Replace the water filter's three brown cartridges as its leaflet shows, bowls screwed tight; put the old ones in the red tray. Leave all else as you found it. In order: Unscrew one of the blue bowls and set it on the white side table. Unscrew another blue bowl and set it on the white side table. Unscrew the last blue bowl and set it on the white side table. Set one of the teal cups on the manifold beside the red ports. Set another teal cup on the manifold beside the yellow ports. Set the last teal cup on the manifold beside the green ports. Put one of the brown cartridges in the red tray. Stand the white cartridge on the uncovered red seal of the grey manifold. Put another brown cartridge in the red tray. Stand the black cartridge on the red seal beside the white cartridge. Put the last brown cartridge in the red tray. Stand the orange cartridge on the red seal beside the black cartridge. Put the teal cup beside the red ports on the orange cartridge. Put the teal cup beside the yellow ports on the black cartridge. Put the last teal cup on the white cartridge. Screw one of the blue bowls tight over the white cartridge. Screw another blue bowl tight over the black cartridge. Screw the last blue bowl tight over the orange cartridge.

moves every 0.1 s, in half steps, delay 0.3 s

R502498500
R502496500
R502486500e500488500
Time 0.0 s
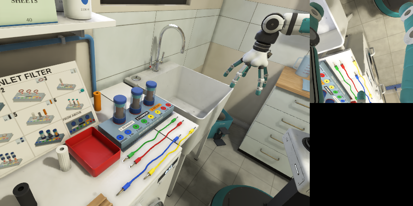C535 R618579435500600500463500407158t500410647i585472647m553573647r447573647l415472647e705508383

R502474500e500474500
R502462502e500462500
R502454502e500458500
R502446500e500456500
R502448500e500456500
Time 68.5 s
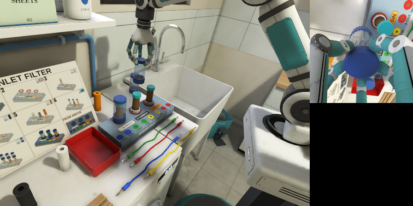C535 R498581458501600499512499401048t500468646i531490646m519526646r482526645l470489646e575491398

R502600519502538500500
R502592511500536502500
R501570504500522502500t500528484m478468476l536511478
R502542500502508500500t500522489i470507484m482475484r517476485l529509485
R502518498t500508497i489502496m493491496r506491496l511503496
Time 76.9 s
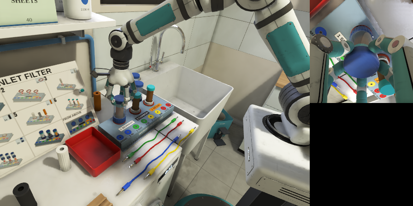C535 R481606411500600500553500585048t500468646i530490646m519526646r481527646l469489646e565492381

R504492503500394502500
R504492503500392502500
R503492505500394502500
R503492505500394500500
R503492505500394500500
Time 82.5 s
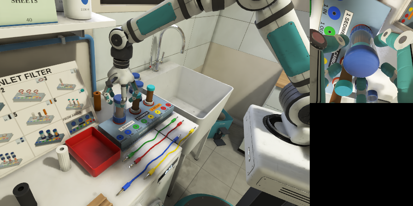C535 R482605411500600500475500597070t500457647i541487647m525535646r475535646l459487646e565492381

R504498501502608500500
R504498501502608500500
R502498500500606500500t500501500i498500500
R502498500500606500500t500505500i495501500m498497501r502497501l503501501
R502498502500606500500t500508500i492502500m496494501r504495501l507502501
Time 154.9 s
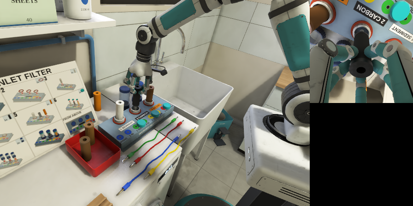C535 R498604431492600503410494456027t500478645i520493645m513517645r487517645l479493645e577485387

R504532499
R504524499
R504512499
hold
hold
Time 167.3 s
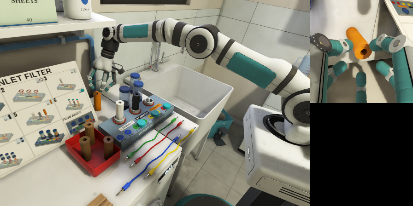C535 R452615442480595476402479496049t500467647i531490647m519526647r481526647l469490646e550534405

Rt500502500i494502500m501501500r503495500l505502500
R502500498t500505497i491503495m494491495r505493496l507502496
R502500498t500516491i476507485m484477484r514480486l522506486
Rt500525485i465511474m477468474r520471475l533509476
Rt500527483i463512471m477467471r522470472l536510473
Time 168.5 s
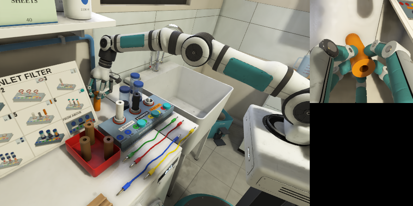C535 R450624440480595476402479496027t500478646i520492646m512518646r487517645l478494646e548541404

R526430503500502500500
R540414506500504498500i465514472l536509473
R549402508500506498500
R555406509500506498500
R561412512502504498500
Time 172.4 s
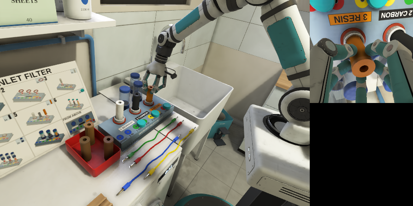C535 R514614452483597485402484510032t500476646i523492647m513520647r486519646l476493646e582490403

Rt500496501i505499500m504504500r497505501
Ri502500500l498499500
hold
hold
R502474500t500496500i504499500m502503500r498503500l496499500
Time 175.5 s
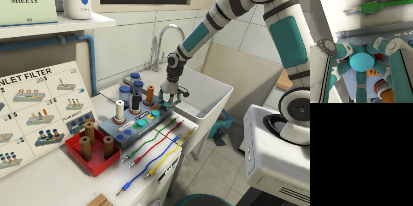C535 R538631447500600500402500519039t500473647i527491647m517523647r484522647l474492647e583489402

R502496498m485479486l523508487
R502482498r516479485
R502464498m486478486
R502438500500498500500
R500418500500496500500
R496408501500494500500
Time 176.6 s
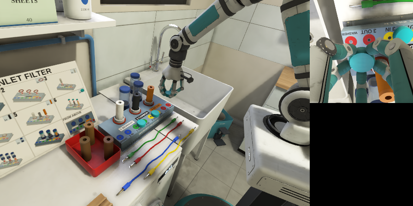C535 R537610447500600500401500515036t500475646i525491646m516522646r485521646l476492645e591480393

R424502515500494500500
R445500511500496500500i476510486r515479486
R473498505
R492498500
hold
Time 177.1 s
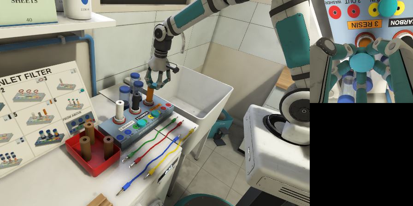C535 R520605451500600500401500511036t500475646i525491646m516522646r485521646l476492645e582485396

hold
R504508501
R505516503502498502500
R505520503
R502518500
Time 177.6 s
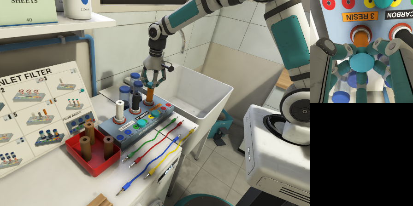C535 R514605452500600500400500509036t500475646i525491646m516522646r485521646l476492645e580487397

hold
R502504498
Ri476511486m486478486l522507488
hold
Rt500514493i481508490m490483490r512483490l517505491
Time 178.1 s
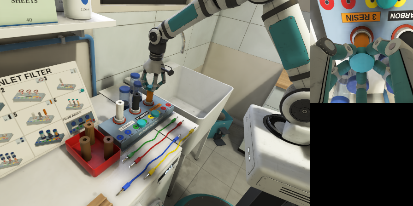C535 R514609452499600500400499508036t500475646i525491646m516522646r485521646l476492645e579489398

Rt500505498i493503497m496494497r504494497l506502497
Rt500499500i500499500m500500501r500501500l500501500
R502500498m500501500l499500500
Rt500499500i501500500r500500499
Rt500499500i501500500m501500500
Rt500497500i503499500m502502500r499502500l498499500
Rt500493500i506498500m504505500r496505500l494498500
Rm504505500r495506501l493497501
R502498500i504499500m502503500r497504500l495498501
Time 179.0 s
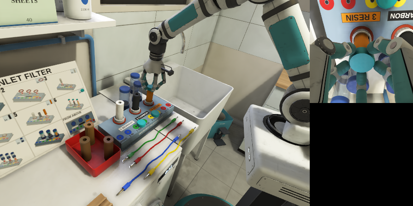C535 R514609452499600500400499508041t500472646i527491646m517524646r484523646l474492646e579489398

hold
hold
hold
R502478498t500499500i501500500m501501500r499501500l498499500
R505460493
R512454472500498500500
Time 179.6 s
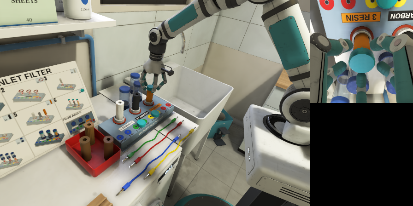C535 R514610452499600500400499508053t500465646i533489646m520528646r480528646l468489647e579489398

R518464449498496500500
R525486427500496500500
R530510418500494500500
R527530428500494500500
R521544447498494500500
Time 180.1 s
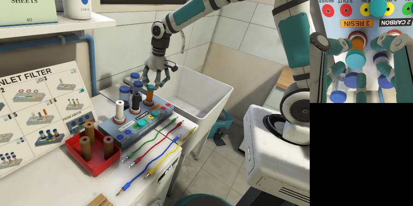C535 R517601445499600500400499507056t500465646i534489646m521529646r479529646l466489647e583483393

R516566462498494500500
R511580474500496500500
R507574485500496500500
R505556495500494500500
R504530499
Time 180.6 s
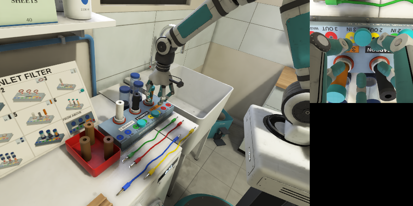C535 R522614429500600500400500501056t500465646i534489646m521529646r479529646l466489647e584480387

hold
hold
hold
R502516500t500501500i499501500m499499500r501499500l502501500
R500532500t500504500i495502500m497496500r503496500l505502500
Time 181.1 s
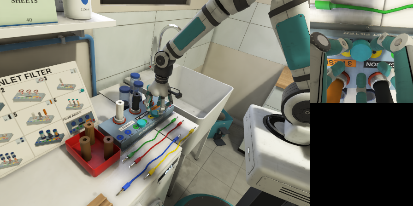C535 R523624428500600500400500498056t500465646i534489646m521529646r479529646l466489647e579485390

R500536500t500508500i492503500m495493500r505494500l508503500
R502528500t500510500i490503500m494491500r506492500l510503500
R504516501t500503500i498500500m499498500r501498500l502501500
Rt500505498i491503496m494492496r505492497l509503496
Rt500511494i482506490m489485490r511485491l518506490
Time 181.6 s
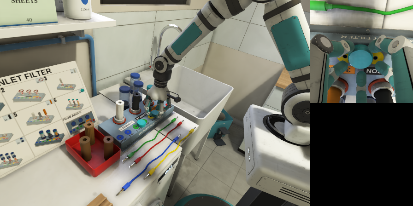C535 R523630428500600500400500498045t500470646i529491647m518525647r482525646l471491647e576488392

Rt500518490i475508485m484479485r516478485l526509485
Rt500517491i476508487m485480487r515480486
Rt500516492i477508487l524509486
R502494500
R502478500
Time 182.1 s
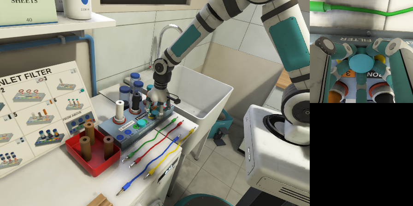C535 R523632428500600500400500499036t500475645i524492645m515521645r485522645l475491646e575489393

R502456500
R500428500500498500500
R494406501500496500500
R475402503500494500500
R452412507498494500500r513479486
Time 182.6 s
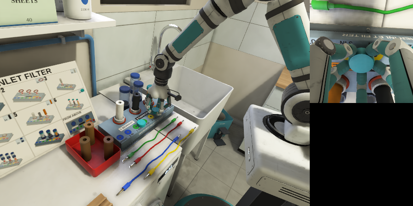C535 R523625428500600500400500498036t500475645i524492645m516521645r485522645l475492645e577486391

R424442512498494500500
R406474514500494500500
R412496511500494500500
R433502509500496500500
R464500505
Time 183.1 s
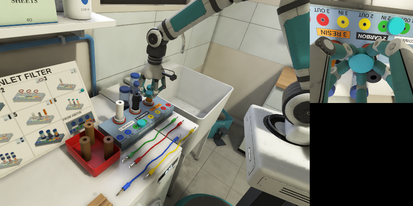C535 R510605430500600500400500493036t500475645i524492645m515521645r485522645l475491645e582482386

hold
hold
hold
R502500500
hold
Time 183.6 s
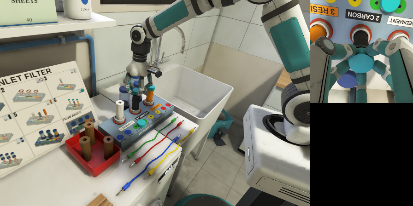C535 R498605431500600500400500491036t500475645i524492645m515521645r485522645l475491645e573488389

R502500500
hold
hold
R502498502i478507488m485481488r513479487
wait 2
R504508499
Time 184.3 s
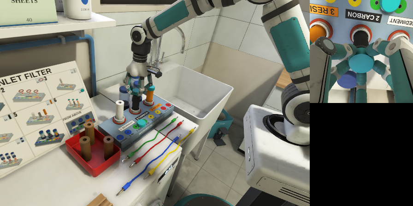C535 R497605431500600500400500491036t500475645i524492645m515521645r485522645l475491645e573488389

R507516497
R506520499
R504518501
R502510500
hold
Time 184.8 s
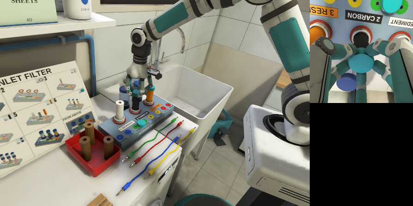C535 R498607431500600500400500491036t500475645i524492645m515521645r484521645l475491645e572489389

hold
Rt500512495i483505492m489485491r511484491l518508491
Rt500504498i494502497m496495497r504494497l507503497
Rt500500499i500501500m500501500r499500500l500500501
Rt500499500i501500500r499500500l499500500
Rm500501500r499500500
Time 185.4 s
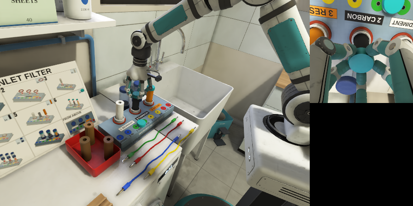C535 R498610431500600500400500491036t500474645i524492645m515521645r484522645l475491646e571490390

Rt500499500r500500499l499500499
Rt500497500i502499500m502502500r499502500l498499500
Rt500493500i507498500m504506500r496506500l493498500
Ri508497500m505506500r495507500l493498500
Rt500495501i506498501r497504501
Rm502502501l498500501
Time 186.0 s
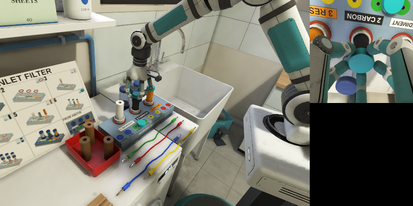C535 R498610431500600500400500491043t500470645i527491646m517524646r482524646l472490646e571490390

Rl499500501
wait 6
R505478497
R506458491500498500500
R512454472500496500500
R520468449500494500500
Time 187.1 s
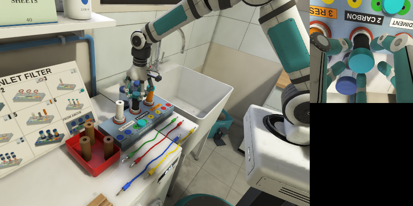C535 R498610431500600500400500491056t500464646i534489647m521529647r479529647l466489647e571490390

R527488428500494500500
R530508420500494500500
R526528432500492500500
R520544451498492500500
R515566466498494500500
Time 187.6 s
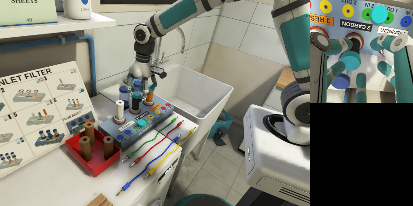C535 R502602421500600500401500487056t500464646i534489647m521529647r479529647l466489647e578483383

R511580476500494500500
R509574487500492500500
R505556495
R504528499500496502500
hold
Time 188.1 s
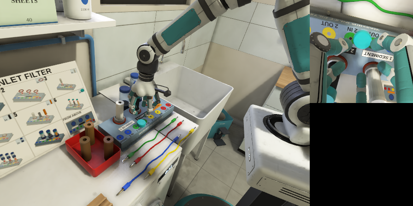C535 R506616408500600500402500481056t500464646i534489647m522529647r479529647l466489647e575484380

hold
R502498502
R502502502t500501500i498501500m498498500r501499500l502501500
R502516500t500504500i496501500m497496500r503496500l504502500
R502530500t500504499i494502498m496495498r504495498l507502498
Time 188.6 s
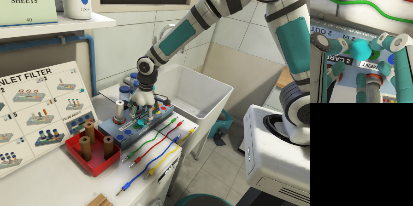C535 R507624407500600500403500477056t500464646i534489647m522529647r479529647l466489647e571487381

R502534502t500501500i499500500m499499500r500499500l501500500
R504530503t500502500i498501500m498498500r501498500l503501500
R504516501t500505501i495502501m497496501r503496501l505502501
R502504500t500509500i491503500m497496500r505493500l504502500
Rt500504500i496501500m497496500r503496500l505502500
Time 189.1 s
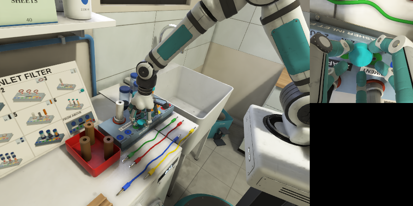C535 R506628407500600500403500478047t500468646i530490646m518525646r482525646l470490646e568490382

Rm499498499r501499499l502501499
Rt500508496i489503494m493490494r507490494l512503494
Rt500515493i479507489m487482489r513482489l521506489
R504496501t500520490i473509484m484478485r516478485l526508485
R504482501t500519490i474509485
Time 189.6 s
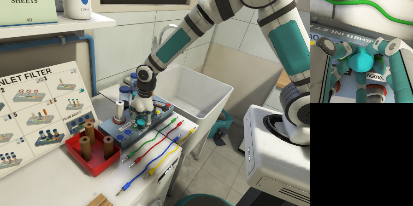C535 R506632408500600500403500478039t500472647i526492647m516523647r484522647l473492647e567491383

R502462500r515480486
R502436500
R500418500500498500500
R496408501
R487412504498498500500
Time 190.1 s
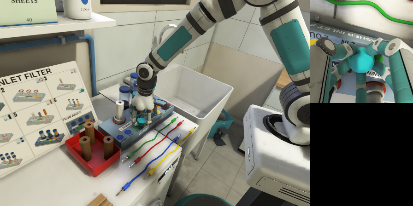C535 R507628408500600500403500478035t500474646i525492646m515521646r484521646l475492646e569489382

R466432508498498500500
R443458509500496500500
R422482511
R414496512500498500500m486478486r516480486
R424502512500498500500
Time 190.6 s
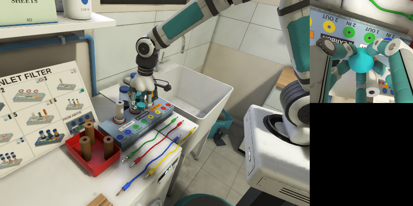C535 R503607408499600500403499476035t500474646i525492646m515521646r484521646l475492646e578482378

R443502509
R471500504
hold
hold
hold
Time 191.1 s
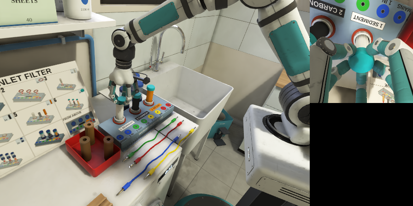C535 R484605411500600500403500474035t500474646i525492646m515521646r485521646l476492646e566491381

R504506503
R504516503
R504522503
R504520503
R502510500
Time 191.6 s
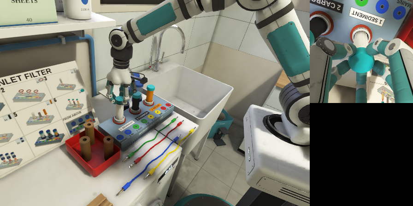C535 R481606411500600500403500474035t500474646i525492646m515521646r485521646l476492646e565492381

R502502500
Ri475510485m487477486l524508486
hold
Rt500514493i481508489m490482490r512484490l519506490
Rt500505498i493503497m496494497r504494497l507502497
